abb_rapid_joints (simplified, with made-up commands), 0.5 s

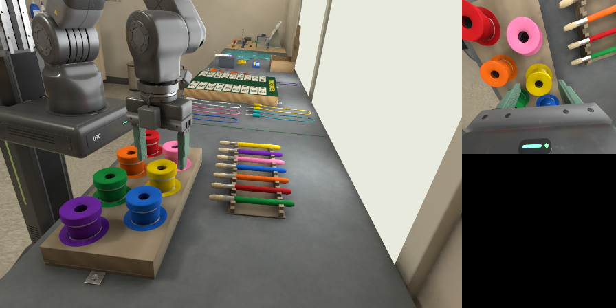R joints 18 39 104 0 38 -108, 431 -190 106, 0 0 -100, 100 0 0, 78. Torso joints 458. Camera 693 -635 382, -23 86 -46, 95 30 7
MoveAbsJ [18.1,38.5,103.7,0.1,37.6,-107.9], v10, fine, tool0;
g_MoveTo 78.0;
Set_torso [457.6];

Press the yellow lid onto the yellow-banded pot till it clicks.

MoveAbsJ [18.2,38.5,103.7,0.1,37.6,-108.1], v10, fine, tool0;
g_MoveTo 38.0;
